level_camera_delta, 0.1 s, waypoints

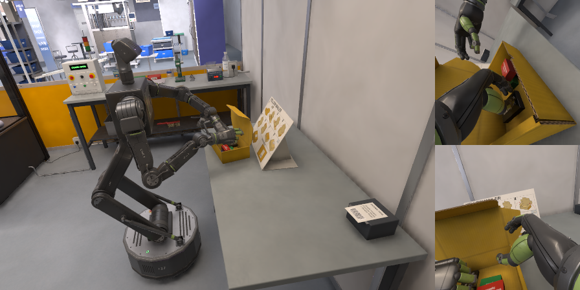R 48 593 1215, 43 51 75, 89 -39 -25, 61, tips 15 9 124, 24 84 125, 7 85 126, -10 40 66, -22 39 60. L 1 714 1352, 39 92 -8, -24 18 95, 11, tips 15 -35 123, 24 -61 125, 6 -61 125, -10 -40 66, -22 -39 60. Base. Camera 1530, -4 47 88, 100 8 0

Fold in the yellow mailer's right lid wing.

R508498470499497503501t500500500i500500499m500499500r500500500l501500498 L495514499500500503505t514507503i500499500m500500500r499500500l500500500 B500500500
